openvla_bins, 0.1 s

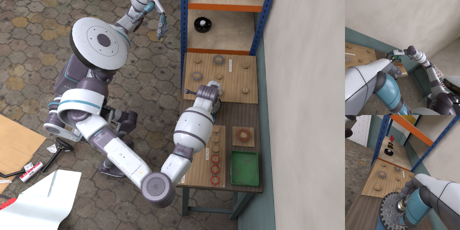R 189 -76 1633, 2 47 88, 47 -78 41, 51, tips 21 22 153, 33 91 154, 9 95 155. L -124 -421 1587, -51 85 -9, -86 -51 7, 119, tips 21 14 152, 30 -130 154, 6 -130 154. Base. Camera 2341, -2 -48 -88

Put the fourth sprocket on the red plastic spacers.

128 128 128 128 128 128 77 128 125 129 128 130 128 128 131 129 128 128 128 128 128 128 255 128 128 128 128 128 128 128 128 128 128 128 128
